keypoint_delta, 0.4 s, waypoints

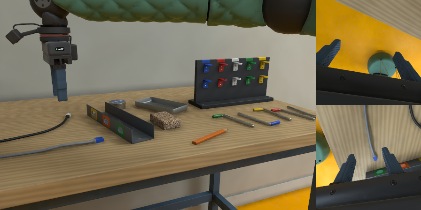R -233 145 658, 0 100 0, -47 0 88, 55. L -444 88 360, 0 100 0, 85 0 53, 110. Camera 289, 0 26 97, 100 0 0

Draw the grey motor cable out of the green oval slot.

done
